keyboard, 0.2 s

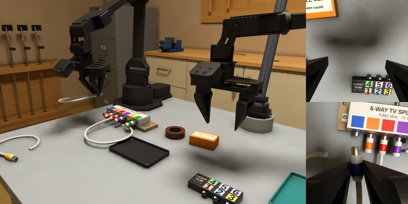R -185 209 776, 12 97 19, 84 0 -55, 13. L 155 207 518, -1 100 -2, 76 -1 -65, 66. Camera 315, 0 29 96, 100 0 0

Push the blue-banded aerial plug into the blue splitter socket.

R> a6 f20 w4 e8 x10
